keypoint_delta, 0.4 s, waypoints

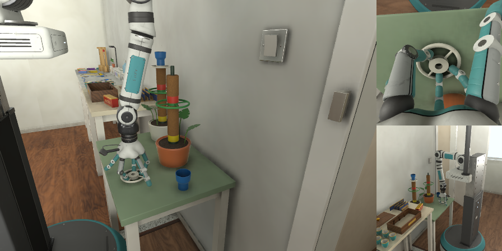R -216 495 753, 0 100 0, 49 0 87, 49, tips 0 -33 146, 109 -35 133, 18 26 146, -19 26 146, -113 -36 129. Camera 510, 0 36 93, 100 -1 0

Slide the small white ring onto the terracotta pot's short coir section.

R500500500508499512494499487t500508500i504499496m497496501r504494500l500500500
